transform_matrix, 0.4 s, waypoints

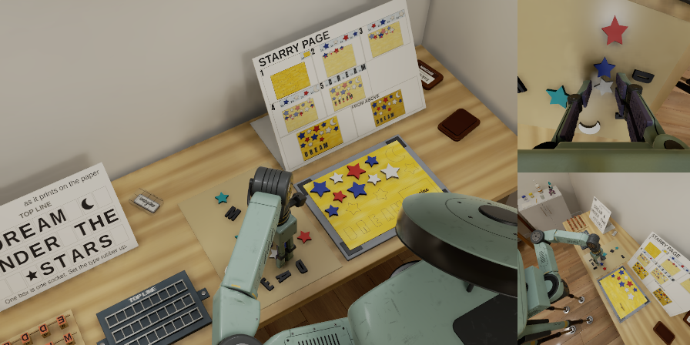R 550 116 872, 0 0 -100, -97 -25 0, 40. Base. Camera -101 448 2147, 54 -25 -80, -48 -88 -5
matrix: 0.253 -0.967 -0.003 0.550 -0.967 -0.253 -0.004 0.116 0.003 0.004 -1.000 0.872; gripper: 0.040
base: 0.000 0.000 0.000

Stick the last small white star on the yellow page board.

matrix: 0.253 -0.967 -0.002 0.550 -0.967 -0.253 -0.005 0.116 0.004 0.003 -1.000 0.872; gripper: 0.027
